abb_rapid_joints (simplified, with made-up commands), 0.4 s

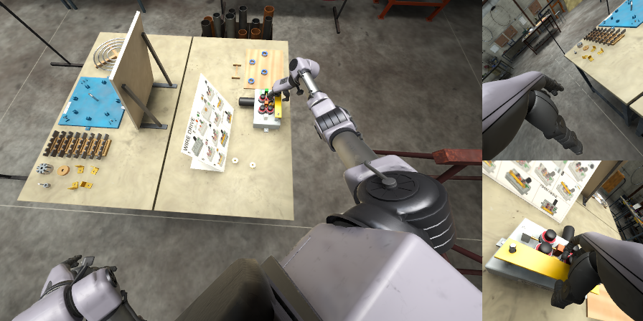R joints 33 40 47 61 -72 -65, 514 -583 100, -8 -5 -100, 83 55 -9, 26, tips 15 18 109, 23 74 110, 5 44 73, -11 40 65, -27 38 58. L joints -3 29 140 3 -109 49, 380 394 288, 0 0 -100, -78 -63 0, 96, tips 15 12 123, 26 -105 124, 5 -106 125, -16 -106 122, -40 -102 103. Torso joints 637. Base. Camera 199 -34 842, 24 -21 -95, -66 -75 0
T_ROB_R: MoveAbsJ [32.8,39.9,46.6,61.1,-72.1,-65.0], v10, fine, tool0;
T_ROB_R: g_MoveTo 25.9;
T_ROB_R: Set_thumb [14.9,17.9,108.9];
T_ROB_R: Set_index [23.4,73.9,109.7];
T_ROB_R: Set_middle [5.0,43.7,72.9];
T_ROB_R: Set_ring [-11.3,40.1,64.7];
T_ROB_R: Set_little [-27.3,38.5,58.0];
T_ROB_L: MoveAbsJ [-3.2,28.8,139.9,2.6,-109.2,49.2], v10, fine, tool0;
T_ROB_L: g_MoveTo 96.0;
T_ROB_L: Set_thumb [15.0,12.0,123.1];
T_ROB_L: Set_index [25.9,-105.4,124.4];
T_ROB_L: Set_middle [5.0,-106.2,125.3];
T_ROB_L: Set_ring [-16.1,-106.3,121.7];
T_ROB_L: Set_little [-39.7,-102.0,103.2];
Set_torso [637.5];
Set_base [0.0,0.0,0.0];

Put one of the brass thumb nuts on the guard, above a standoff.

T_ROB_R: MoveAbsJ [18.1,44.9,72.1,66.3,-72.4,-48.8], v300, fine, tool0;
T_ROB_R: g_MoveTo 26.0;
T_ROB_R: Set_thumb [15.0,17.4,108.9];
T_ROB_R: Set_index [22.9,74.0,109.6];
T_ROB_R: Set_middle [5.0,43.9,73.4];
T_ROB_R: Set_ring [-11.4,40.1,65.8];
T_ROB_R: Set_little [-27.5,38.2,58.5];
T_ROB_L: MoveAbsJ [-3.2,29.0,139.9,2.7,-109.2,49.3], v10, fine, tool0;
Set_base [0.0,-0.1,0.0];
